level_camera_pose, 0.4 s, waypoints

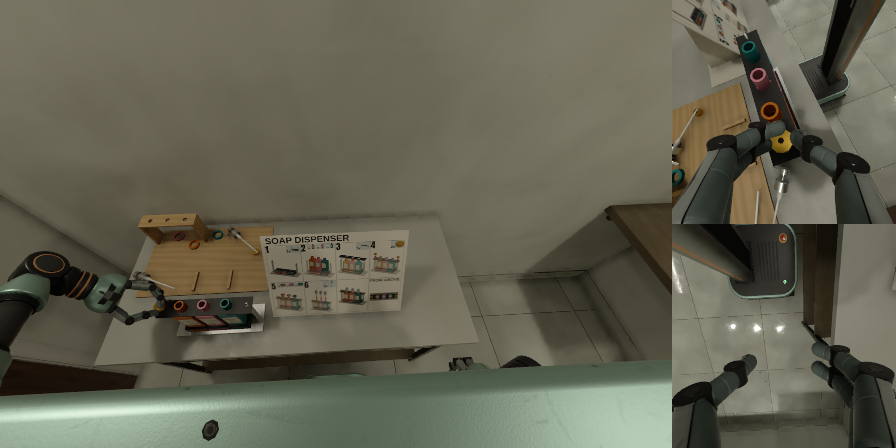R 299 727 21, 0 100 0, -5 0 100, 59, tips 0 -39 145, 12 38 146, -12 38 146. L -475 694 207, 57 82 -5, -33 18 -93, 11, tips 0 15 145, 12 -7 143, -12 -19 147. Base. Camera 1685, 0 83 56, 100 0 0
R575682255500600500495500600059t500500500i500500500m500500500 L381673302557582495467518407011t500500500i500500500m500500500 B500500500

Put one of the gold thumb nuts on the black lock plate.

R575682255500600500495500600060i500501500m500501500 L378675302557582495467518407000t500491497i500499500m500516495
